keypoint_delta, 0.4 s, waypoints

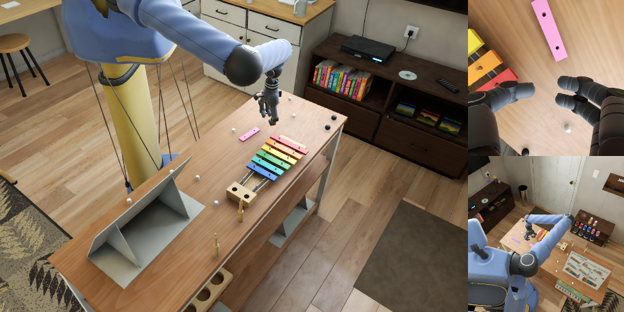R 170 1048 1329, 0 100 -1, -28 1 96, 31, tips 0 -28 159, 15 26 160, -15 26 160. Base. Camera 1131, 0 70 72, 100 -1 0

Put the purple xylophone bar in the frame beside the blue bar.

R522506648522500509476499494t500500500i500500500m500500500 B500500500
